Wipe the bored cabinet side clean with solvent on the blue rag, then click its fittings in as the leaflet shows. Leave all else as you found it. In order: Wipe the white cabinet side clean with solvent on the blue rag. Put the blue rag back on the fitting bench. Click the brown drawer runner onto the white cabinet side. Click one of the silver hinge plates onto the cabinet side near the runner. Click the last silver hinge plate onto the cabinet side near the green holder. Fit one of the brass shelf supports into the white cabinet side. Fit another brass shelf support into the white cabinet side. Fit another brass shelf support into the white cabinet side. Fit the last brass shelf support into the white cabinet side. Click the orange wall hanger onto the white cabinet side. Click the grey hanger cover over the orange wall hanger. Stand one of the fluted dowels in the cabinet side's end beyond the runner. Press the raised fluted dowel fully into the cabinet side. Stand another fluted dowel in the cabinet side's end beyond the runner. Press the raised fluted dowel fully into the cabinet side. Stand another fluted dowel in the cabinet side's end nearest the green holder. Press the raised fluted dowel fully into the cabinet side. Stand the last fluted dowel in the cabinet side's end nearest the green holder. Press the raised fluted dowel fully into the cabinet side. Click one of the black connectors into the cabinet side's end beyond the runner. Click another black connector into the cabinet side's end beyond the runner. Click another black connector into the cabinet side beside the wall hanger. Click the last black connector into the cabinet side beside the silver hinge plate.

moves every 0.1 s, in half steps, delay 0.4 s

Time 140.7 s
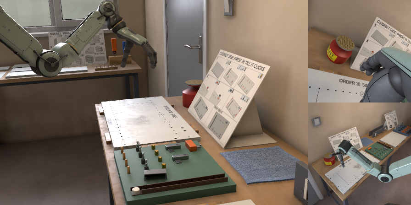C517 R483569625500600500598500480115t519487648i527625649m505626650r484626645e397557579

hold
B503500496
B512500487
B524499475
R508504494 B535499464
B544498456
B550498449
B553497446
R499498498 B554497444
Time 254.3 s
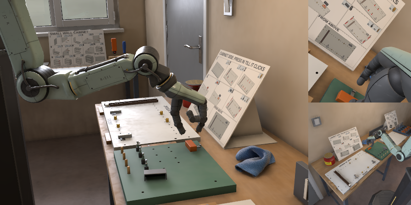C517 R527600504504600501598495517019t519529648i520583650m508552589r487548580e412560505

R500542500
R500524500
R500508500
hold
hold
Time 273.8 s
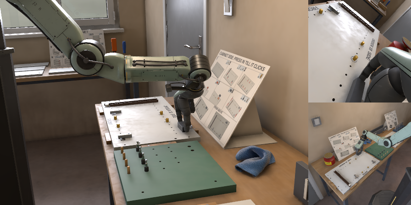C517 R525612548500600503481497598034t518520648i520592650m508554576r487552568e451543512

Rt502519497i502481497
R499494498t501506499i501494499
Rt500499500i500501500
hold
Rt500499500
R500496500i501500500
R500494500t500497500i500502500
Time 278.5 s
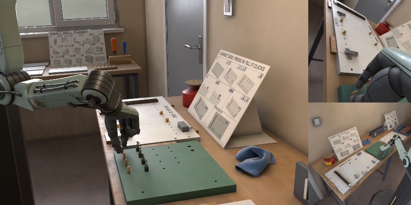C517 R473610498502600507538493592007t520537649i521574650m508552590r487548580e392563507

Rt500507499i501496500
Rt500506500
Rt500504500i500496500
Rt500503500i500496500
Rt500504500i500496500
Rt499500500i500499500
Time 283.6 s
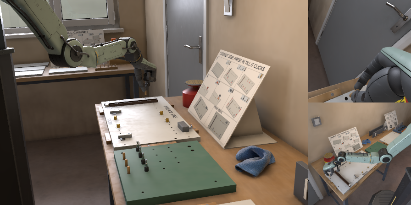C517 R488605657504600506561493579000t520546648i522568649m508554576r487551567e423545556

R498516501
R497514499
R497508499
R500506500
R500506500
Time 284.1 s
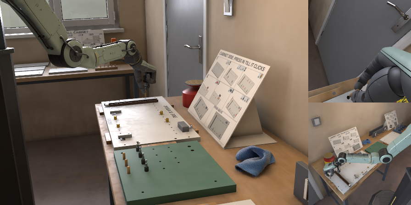C517 R488607657504600506561492579000t520546648i522568650m508554576r487551567e423545555

R500504500
hold
hold
R500502500t501504499i501496499
R502504499t500499500i500499500
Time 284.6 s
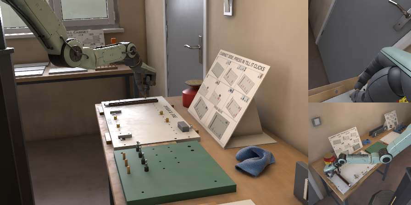C517 R488609657504600506561492579000t520546648i522568649m508554576r487551567e423545556

R502502499i500501500
R500500500t500499500
R500498500i500501500
R500492500t500499500i500501500
R500474500t500496500i499504500
R504458502
R516470513t500496500m500499503r500499503
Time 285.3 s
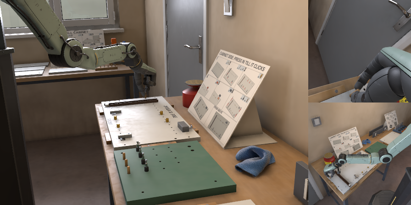C517 R488609657504600506561492579000t520544648i522569650m508554576r487551567e423545556

R528490524t500497500m500500505r500499506
R522498519i500501500m500497507r500499506
Rm500499508r500499507
Ri500501500m500500505r500499506
Rm499502504r500499505
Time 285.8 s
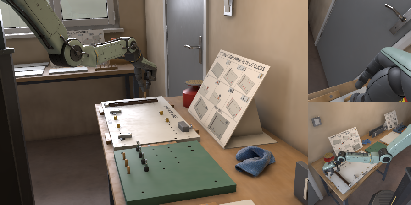C517 R489603658504600507561492579003t520541648i521573650m508554576r487551567e424544557

R499500498m499500503r500499503
Rm500500503
hold
R500502500m500501502
R500502500
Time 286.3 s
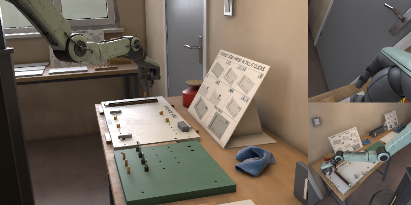C517 R492603661504600506561492579006t519539648i521575650m508552586r487549578e427541560

hold
hold
R501502502
R502504503
R499506503
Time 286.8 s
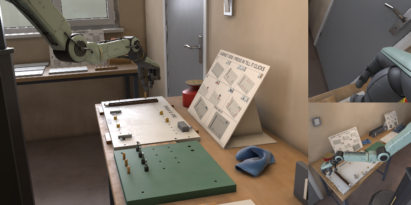C517 R492603661504600507561492579006t519538648i521575650m508553590r487548580e427541560

R498508501
R499508498
R498510497
R497514495t500498501
R497520495
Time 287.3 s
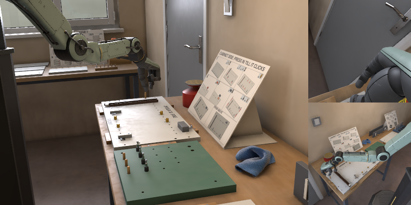C517 R492605661504600506561492579006t519538648i521575650m508553590r487548580e427540560

R497524495t500496501
R497528495t499494502
R497530495t499492502
Rt498490503
Rt498489503
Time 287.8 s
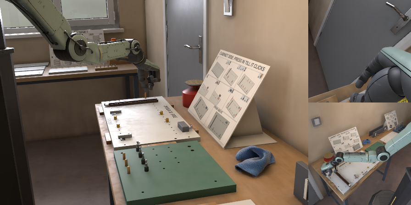C517 R492606661504600507561492579003t521542647i521575650m508553590r487548580e427541560

Rt498488503
Rt498487503
Rt498486503
R498530494t498485503
R497530495t497484503
R496530493t497484503
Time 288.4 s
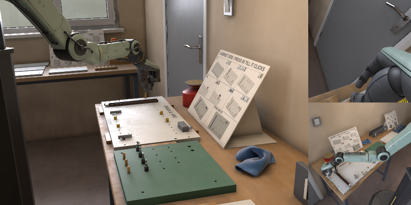C517 R492606661504600507561492579002t520543647i521575650m508553590r487548580e427540560

R494530492t497484503
R495530489t498484503
Rt498488502
R500522493
R498522494t499490502
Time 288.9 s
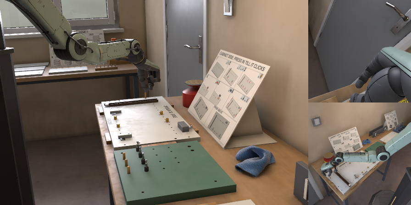C517 R492606662504600507561491579004t520540648i521575650m508553590r487548580e427540561

Rt499492501
Rt499493501
Rt499494501
Rt499495501
Rt499496501
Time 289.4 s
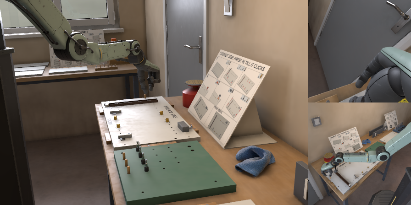C517 R492607661504600507561492579011t519533650i521575650m508553590r487548580e427540561

Rt499496501
R498518497t499497500
R500506500
R501490502t500497500
R502466499t500498500
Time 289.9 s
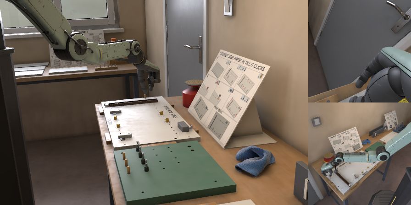C517 R492607661504600507561492579011t519534650i521575650m508553590r487548580e427540560

R498452487t501503500
R495462453t501505499
R493478425
R492490409
R489498401t500501500
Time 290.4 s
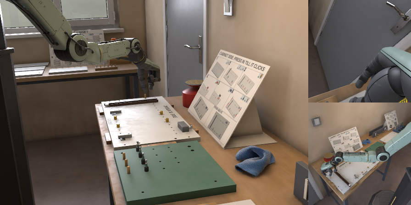C517 R492604661504600506561493579013t519532649i521575650m508553590r487548580e427541560

R488502397
R488500397
R489502399
R491502397
R491502397
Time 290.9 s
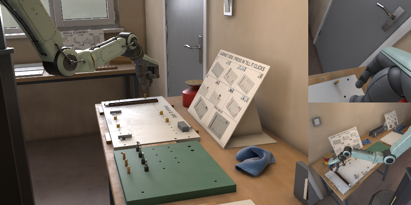C517 R490597641505600507561491579008t520537649i521575650m508553590r487548580e420552543

R488502397
R488502397
R489502399
R489502399
R491502397
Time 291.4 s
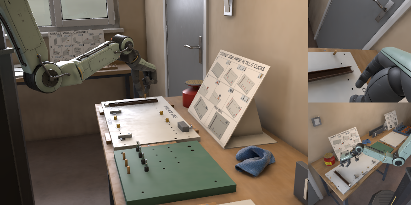C517 R488597613505600507561491579007t520537649i521575650m508553590r487548580e409560524

R490502396
R488502397
R488502397
R489502399
R489502399
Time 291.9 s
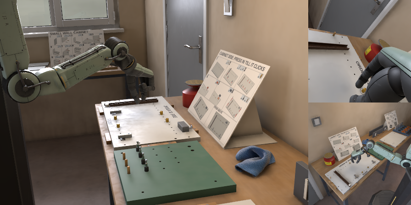C517 R485597584505600507561491579007t520537649i521575650m508553590r487548580e396562511

R491502397
R490502396
R488502397
R489502399
R491500397
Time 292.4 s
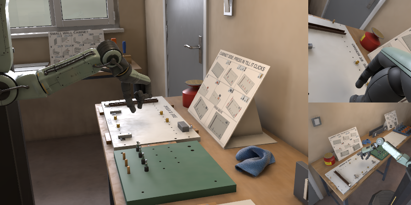C517 R482597556505600507561491579007t520537649i521575650m508553590r487548580e384562506

R491502397
R491502397
R491500397
R491500397
R489502399
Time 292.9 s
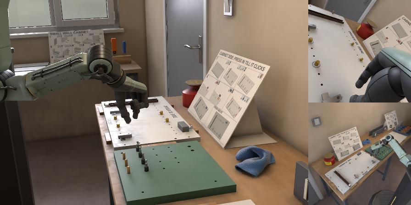C517 R480597527505600508561491579007t520537649i521575650m508553590r487548580e380562510

R490502400
R493508422
R495516453
R497514478
hold
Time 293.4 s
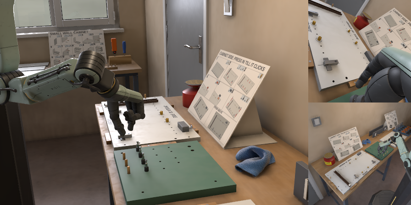C517 R477597499505600507561491579007t520537649i521575650m508553590r487548580e388563510

hold
hold
hold
R502498499
hold
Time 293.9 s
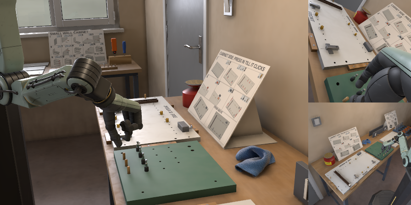C517 R476600487505600507561492579007t520537649i521575650m508553590r487548580e392563507

R500498500
hold
hold
R497522499
R497544499
R498548501
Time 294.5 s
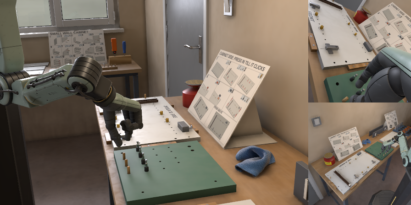C517 R476600487504600506561492579007t520537649i521575650m508553590r487548580e392563507

R500542500
R500526500
hold
hold
hold
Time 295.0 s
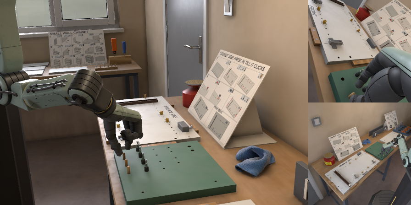C517 R476608487504600507561492579007t520537649i521575650m508553590r487548580e391563508

R500502500t500502500i500499500
R500504500t500505500i500496500
R500504500500498500500
Rt500505500i500496500
Rt500505500i501496500
Ri501496500
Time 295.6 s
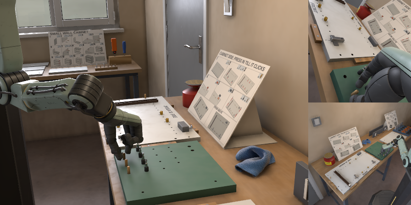C517 R476610487504600506561492579007t520538649i521575650m508553590r487548580e391563508

Rt500505500i501496500
Rt500502499i500498499
Rt500506498i500495498m500500498r500500498
Rt501509497i501491497m500499496r500500496
Rt501510497
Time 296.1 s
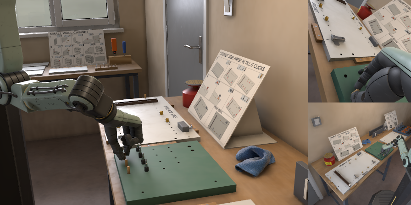C517 R476611487504600506560492580000t520545649i522569650m508553590r487548580e391563508

Ri501491497m500500496r500500496
R500498500m500500496r500500497
R500488500t502510497m500500496r500500497
R500476500m500500496r500501497
R500456500
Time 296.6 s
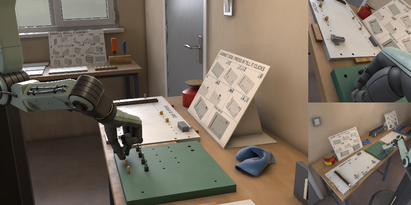C517 R476611487504600506560492580000t519546649i522568650m508552587r487548576e391563508

R503440508m500500496r500501497
R515442533
R528454563m500500497r500501497
R536472585m500501498
R534490593
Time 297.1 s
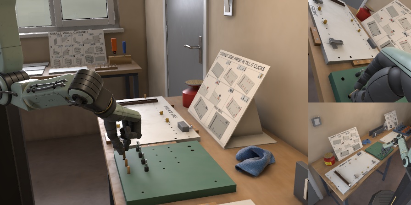C517 R476605487504600506560492580000t519546649i522568650m508553581r487549572e391563508

R525498597m500501499r500501499
R514500599
R503500601
R495500603
R486502601
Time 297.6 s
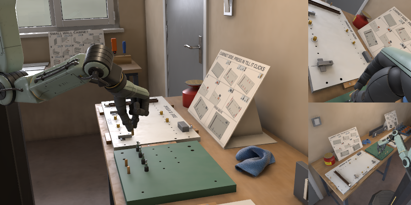C517 R483595505504600505560493580000t519546649i522568650m508554577r487551568e391563508

R482502599
R478500599
R475500599
R475502599
R477502598502500499500
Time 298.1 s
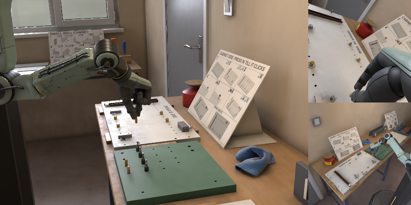C517 R483595533504600505560494580000t519546649i522568650m508554576r487551567e384562508

R477500598
R476500601
R476500601
R477502598
R477502598
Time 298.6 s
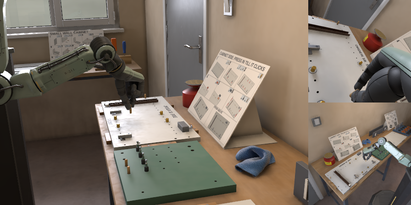C517 R476595561504600505560494580000t519546649i522568650m508554576r487551567e381562504

R476500601
R476500601
R478500599
R478500599
R478500599
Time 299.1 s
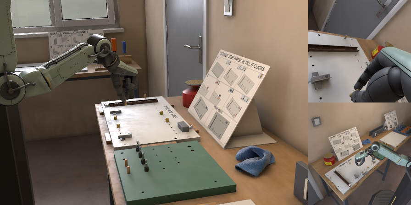C517 R469595588504600505560493579000t519546649i522568650m508554576r487551567e388563506

R480502598
R482500599
R485500599
R488504600
R489520594
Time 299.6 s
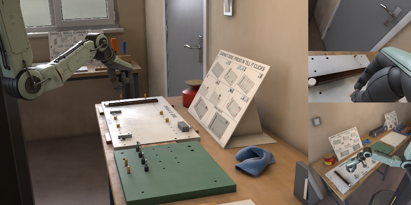C517 R462595616504600505560493579000t519546649i522568650m508554576r487551567e398562518

R492536580
R495548547
R498548516
R502530499
hold
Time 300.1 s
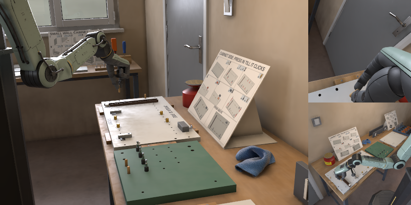C517 R458597644504600505560493580000t519546649i522568650m508554576r487551567e405557537

R501502497
hold
R501502502
R498508501
R496514501
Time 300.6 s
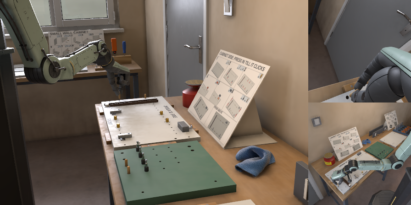C517 R457606650504600506560493580000t519546649i522568650m508554576r487551567e406556541

R497512499
R500508500
R500506500
R500506500
R500504500
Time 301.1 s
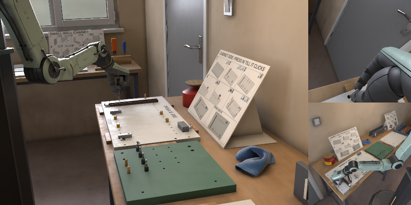C517 R457608650504600506560493580000t519546649i522568650m508554576r487551567e406556541

hold
R500502500
hold
Rt502508498i501494498
R500502500t501503499i501498499
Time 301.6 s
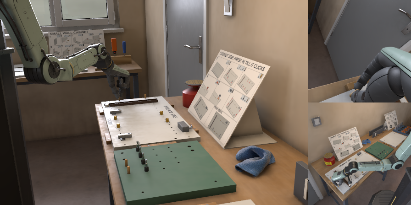C517 R457609650504600506560493579000t519546649i522568650m508554576r487551567e406556541

R500504500t500499500i500501500
R501502502
Rt500499500
R500496500t500499500i500501500
R500492500t500497500i499503500
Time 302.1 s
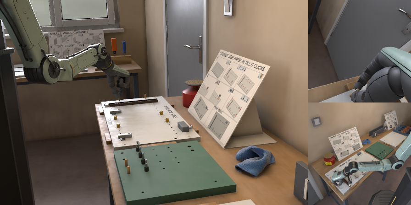C517 R457609650504600506560493580000t519546649i522568650m508554576r487551567e406556541

R500474500t500493500i499507500m500499503r500499503
R504456502t500494500i499505500m500498505r500497507
R518468512m500499509r500498509
R530490523
R521500517m500501505r500500505
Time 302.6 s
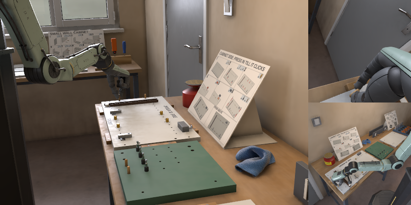C517 R457609650504600506560493580000t519543649i522570650m508554576r487551567e406556541

Rm500500503
Rm500500503
Rr500500501
Rm500500502
hold
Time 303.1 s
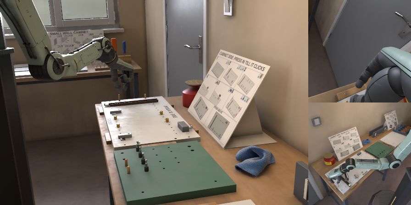C517 R461603654504600506560493580007t519538649i521575650m508553586r487549577e409554545

R501502502
hold
R498500501
hold
hold
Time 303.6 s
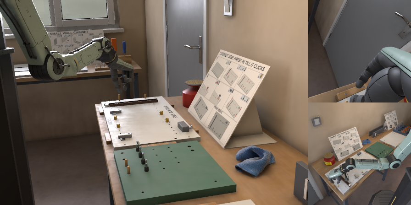C517 R461603654504600506560493580007t519537649i521575650m508552589r487549579e408554545

hold
R501502502
R499504503
R499506503
R500508500
R499510498
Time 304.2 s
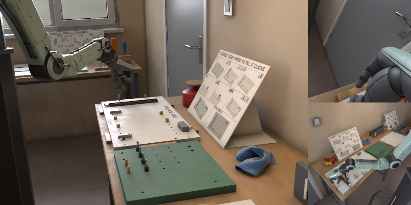C517 R461603654504600506560493580007t519537649i521575650m508552589r487549579e408554546

R498510497
R497514495
R497520495
R499524496
R498526494t500496501
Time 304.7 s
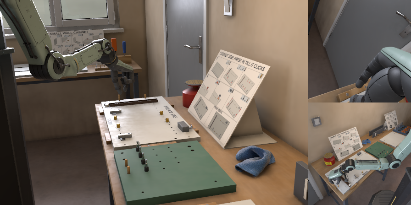C517 R461605655504600506560492579007t519538649i521575650m508552589r487549579e409554546

R498528494
Rt500494502
Rt500492502
Rt500491502
hold
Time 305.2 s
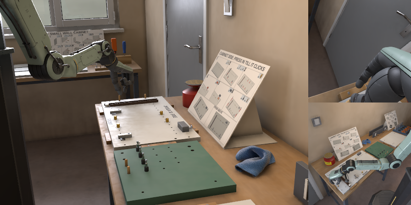C517 R461606654504600507560492579003t519542647i521575650m508552589r487549579e408554546

R498526497t500490503
R499526498t500489503
R498526497
Rt501489503
R496528493t501489503
R497526492t501489503
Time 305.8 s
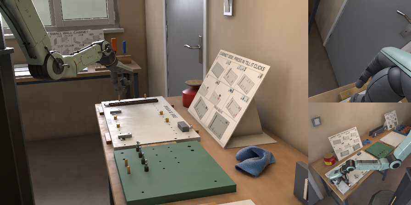C517 R461606654504600507560492579004t519541648i521575650m508552589r487549579e408554546

hold
R500520493
hold
R497520495t499493501
hold
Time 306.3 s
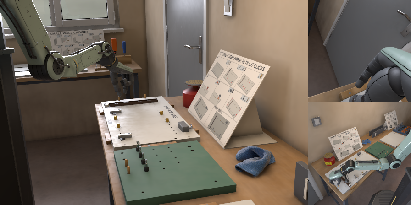C517 R461607654504600507560492579008t520536650i521575650m508552589r487549579e408554546

Rt499494500
Rt499494500
hold
R499516496
R502506499t498495501
R503490501
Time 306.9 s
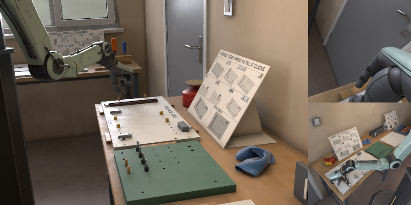C517 R461607654504600506560492579009t520536649i521575650m508552589r487549579e408554546

R502468499t498496501
R500450490t500502500
R504458452t501505499
R507474413t501505499
R510490397
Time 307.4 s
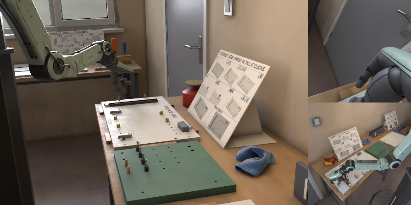C517 R461605654504600506560493580013t518532649i521575650m508552589r487549579e408554546

R513498395t500502500
R516502395
R518502394
R519502393
R520502394
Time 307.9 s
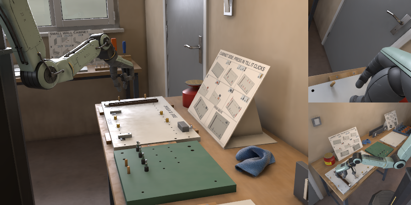C517 R463597636505600507560492579008t519537649i521575650m508552589r487549579e405558533

R520502394
R520502394
R523502395
R523502395
R521502396
